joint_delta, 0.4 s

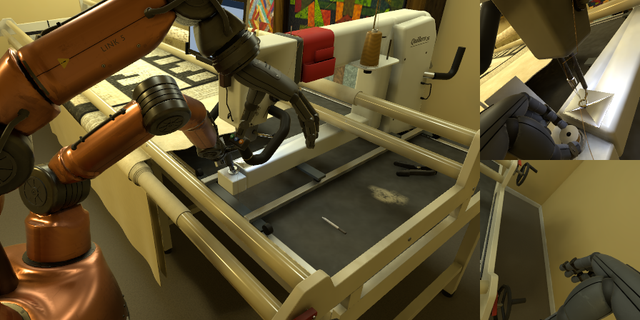R joints -45 38 -13 41 -28 81 29, 524 35 557, 0 0 -100, 100 0 0, 81, tips 13 -10 103, 18 89 104, 3 90 105, -11 90 102. L joints -13 52 -75 115 -16 -5 101, 372 569 149, 35 16 -92, 29 -96 -6, 11, tips 13 -22 104, 13 -54 105, 6 -37 55, -8 -35 50. Torso joints 136. Camera 539 -437 800, -12 84 -52, 99 13 -1

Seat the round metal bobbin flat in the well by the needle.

R500501500498500501500500 L508510506499505491502489t500496499i501504499m500500499r500500500
